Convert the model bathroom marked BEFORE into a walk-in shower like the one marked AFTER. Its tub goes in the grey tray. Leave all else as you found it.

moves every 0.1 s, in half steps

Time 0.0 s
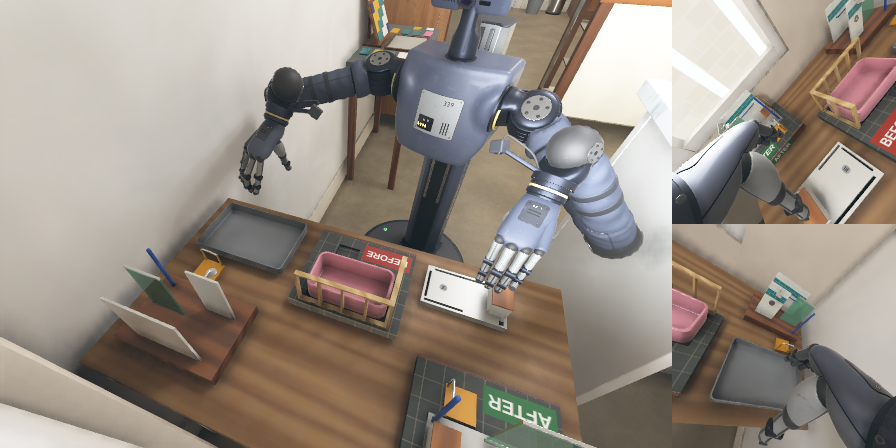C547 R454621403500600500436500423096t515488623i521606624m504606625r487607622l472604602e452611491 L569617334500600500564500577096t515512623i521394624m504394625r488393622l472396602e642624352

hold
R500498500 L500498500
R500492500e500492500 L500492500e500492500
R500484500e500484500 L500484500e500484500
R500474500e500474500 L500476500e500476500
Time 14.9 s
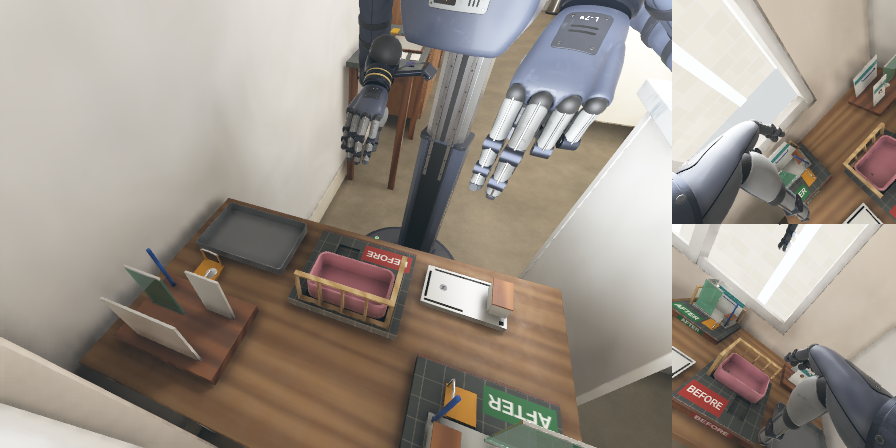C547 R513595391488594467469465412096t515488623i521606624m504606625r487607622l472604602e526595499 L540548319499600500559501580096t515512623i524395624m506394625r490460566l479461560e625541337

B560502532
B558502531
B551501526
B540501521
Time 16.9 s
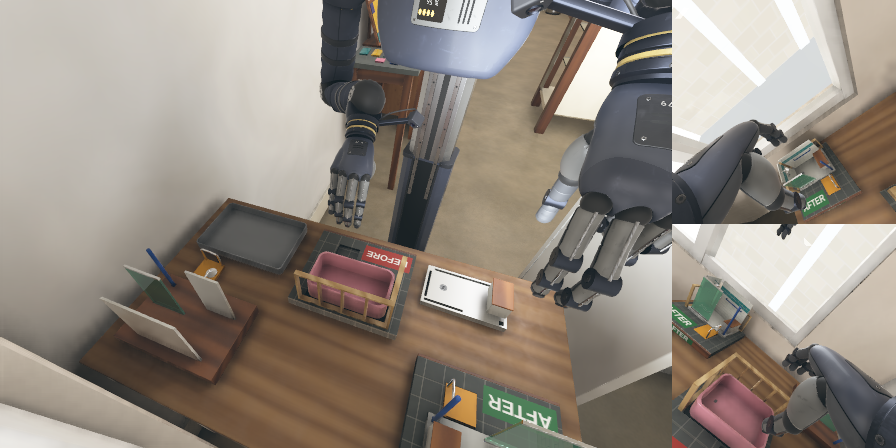C547 R505608357492594467479466408079t515500624i521593626m504594625r488595622l472596607e496594469 L543555292500600500535500594079t515500624i524408625m506406625r490460566l479461560e624543319

R508602502t500512500i500488500m500488500r500488500l501490503e501492527 L532558534499462496500
R508602500t500513500i500489500m500488500r500488500l501491502 L535558532499462496500t500492501i500504500m500504500r500499499l500500499
R509600498t500513500i500489500m500488500r500488500l500487501 L537560533499462496500t500498500i499500500m500503500r500499500e516512510
R506594500t500511500i500490500m500488500r500489500l500488500 L535562532499462496500t500494500i500502500e519496505
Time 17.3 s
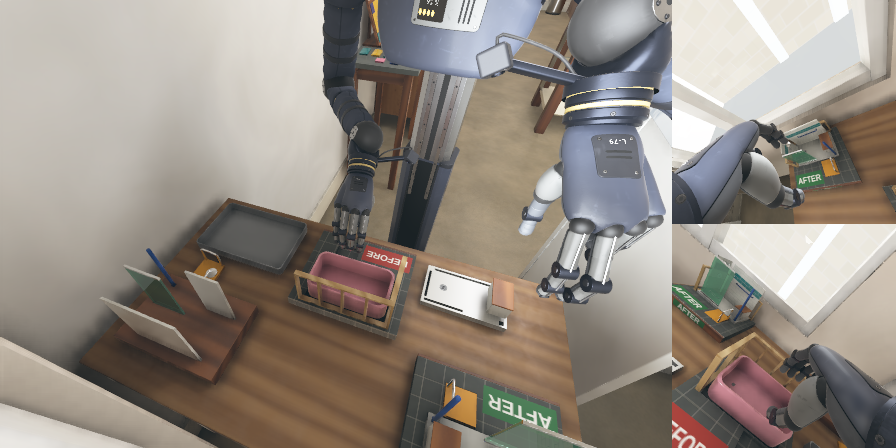C547 R507629356493594467479466408050t515515624i521579626m504580625r488580622l473582609e498593474 L551568299502600500508500600072t515496625i523410625m506409625r490460566l478461559e627548322

R504572501i500496500m500498500r500494500l500494500 L536564535501462496500t500502500i500498500r500500501e518488503
R501546502t500499500i500497500m500498500 L538564537501462496500t500502500e514492504
R499522502t500501500i500497500m500498500r500498500l500499500 L538564537501462496500e510494503
R500508500t501514497i500490498m500493499 L540564538501460496500e508480494
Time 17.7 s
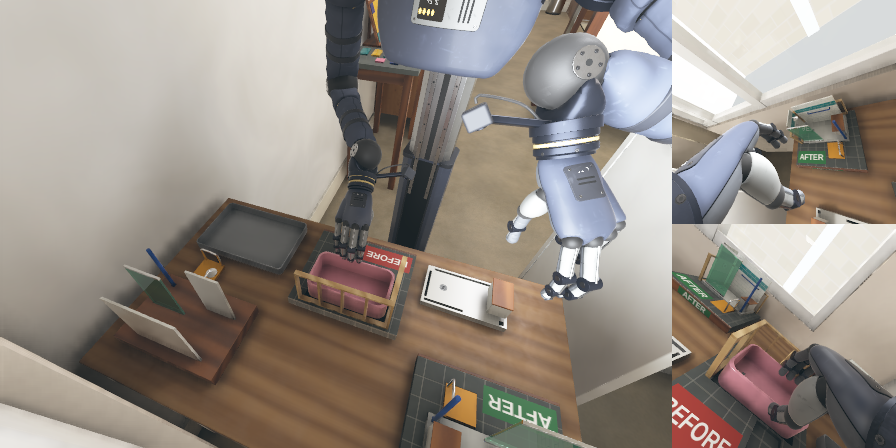C547 R507638357492594466479466408041t515518624i521574626m504575625r488575622l473577609e501593474 L559582307505600501480500598074t515497625i524409625m506409625r490460566l478461559e630546323

Rt500502500i500498500m500497500 L540566538501460496500e503470488
Rt500509498i500496499m500497499 L542568538503462497500e501472490
Rt499494501i500504501m500501500 L543570541503462497500e498484493
L545572541503462497500e496500499
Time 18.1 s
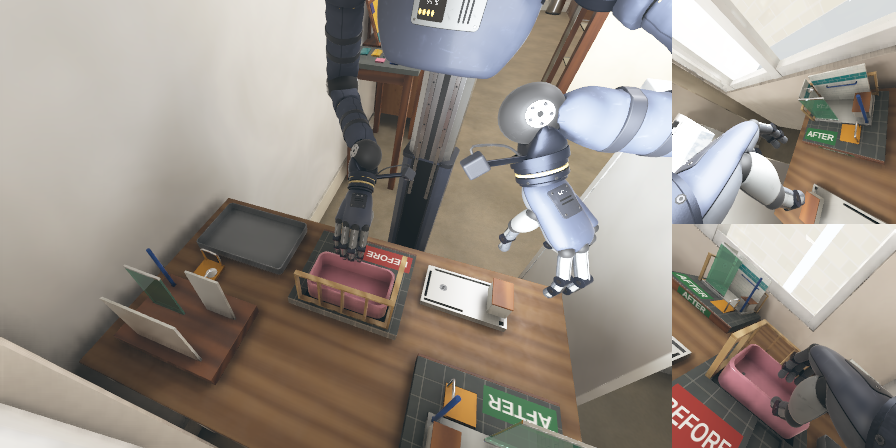C547 R507638357493594467479466408030t515526623i521570625m504572625r488574622l473576609e501593474 L566595315506600503456500590074t515498625i524409625m506409625r490460566l478461559e631541321

L544574543503462497500e497516505
L544578543503460497500e501530513
L543582541503460497500e505540520
L543584541503462497500e508542523
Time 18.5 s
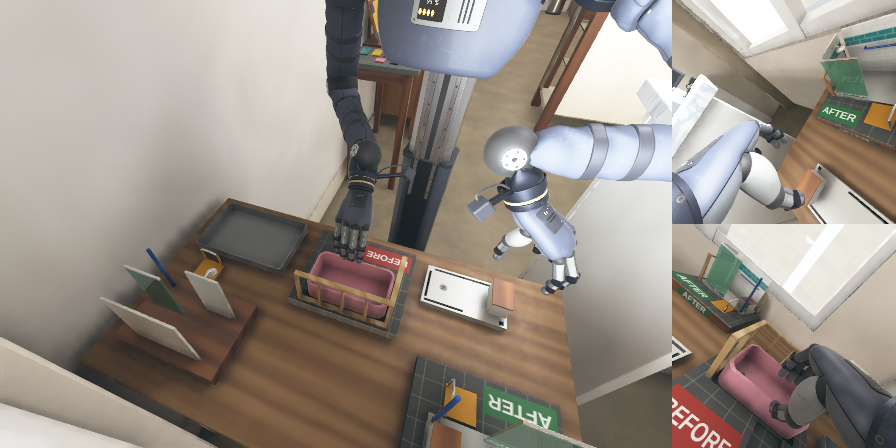C547 R507638357493594467479466408037t515521624i521573626m504573625r488574622l473576609e501593474 L577613325507599508430500571074t515498625i524409625m506409625r490460566l478461559e631547323

L540586538502462499500e508542525
L538590535502462499500e505542526
L532592529503464497500e500540525
L524586525503466497500e496538522
